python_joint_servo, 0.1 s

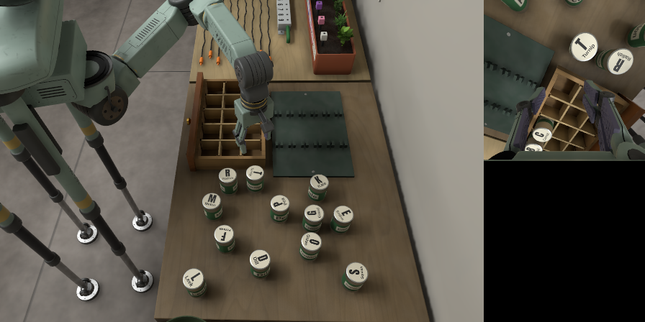R joints -41 107 77 117 69 94 -2, 612 -143 113, 0 1 -100, -97 -24 0, 67. Torso joints 562. Base. Camera 481 -780 930, 8 57 -82, 98 -19 -3
arm.servo_j([-0.722, 1.870, 1.344, 2.040, 1.206, 1.635, -0.039])
arm.gripper.move(0.067)
torso.move(0.562)
base.move(0.000, 0.000, 0.000)

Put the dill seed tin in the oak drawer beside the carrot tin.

arm.servo_j([-0.532, 1.910, 1.391, 1.976, 1.186, 1.590, -0.234])
